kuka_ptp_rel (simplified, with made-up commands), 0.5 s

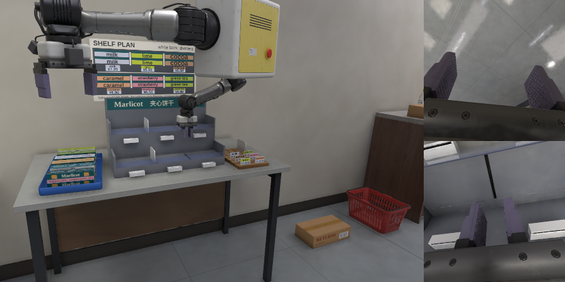R joints 53 37 -96 108 -128 74 -75, 383 -141 172, 0 0 -100, 46 89 0, 26. L joints 91 33 91 124 90 88 23, 48 622 464, 0 0 -100, 0 -100 0, 94. Torso joints 567. Base. Camera -615 951 529, 59 -77 -25, -79 -61 3

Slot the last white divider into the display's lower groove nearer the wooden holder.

R: PTP_REL {A1 -2.73, A2 17.38, A3 -1.98, A4 8.88, A5 -3.37, A6 -6.86, A7 -5.21}
